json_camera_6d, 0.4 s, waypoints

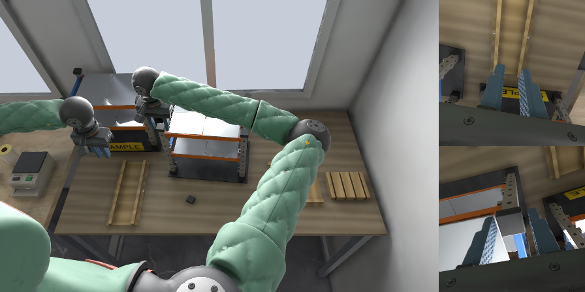R -211 -69 1032, 3 59 81, -99 -7 9, 40. L -395 27 981, 3 59 81, -99 -7 10, 19. Base. Camera 1107, -3 -59 -81
{"right": {"position": [-0.211, -0.069, 1.032], "rotation": [-0.114, 0.805, -0.582, -0.993, -0.072, 0.094], "gripper": 0.040}, "left": {"position": [-0.395, 0.027, 0.981], "rotation": [-0.116, 0.803, -0.584, -0.993, -0.074, 0.096], "gripper": 0.019}, "base": [0.000, 0.000, 0.000]}

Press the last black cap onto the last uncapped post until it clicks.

{"right": {"position": [-0.211, -0.071, 1.027], "rotation": [-0.113, 0.806, -0.582, -0.993, -0.073, 0.093], "gripper": 0.045}, "left": {"position": [-0.395, 0.028, 0.979], "rotation": [-0.116, 0.804, -0.583, -0.993, -0.074, 0.096], "gripper": 0.019}, "base": [0.000, 0.000, 0.000]}
